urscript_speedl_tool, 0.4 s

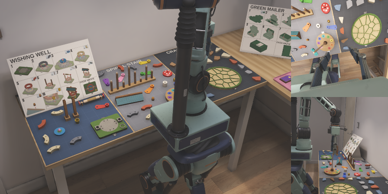R 279 919 1499, 1 100 -1, 84 -1 54, 77. Base. Camera 1957, 0 62 78, 100 0 0

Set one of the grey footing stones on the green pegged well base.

speedl(in_tool([0.143, -0.188, 0.002, 0.01, 0.00, -0.03]), a=5)
rq_move(112)
set_base([0.000, 0.000, 0.000])
